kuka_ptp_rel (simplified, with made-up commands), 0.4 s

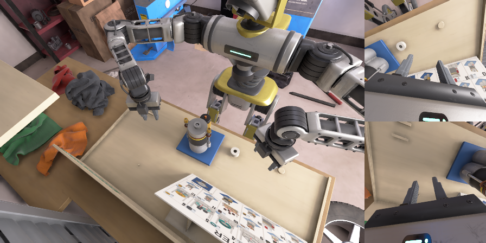R joints 97 56 -91 116 95 -92 29, 391 -220 1004, 0 0 -100, -52 85 0, 36. L joints 90 61 -83 130 -85 95 -142, 331 210 1004, 0 0 -100, 52 85 0, 60. Torso joints 425. Base. Camera 628 167 1586, -40 -38 -83, -55 83 -11

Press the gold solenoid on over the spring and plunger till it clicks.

R: PTP_REL {A1 0.02, A2 -0.04, A3 0.01, A4 0.03, A5 0.01, A6 -0.02, A7 0.06}
L: PTP_REL {A1 -0.33, A2 1.76, A3 0.09, A4 0.04, A5 -0.25, A6 -0.08, A7 -1.74}
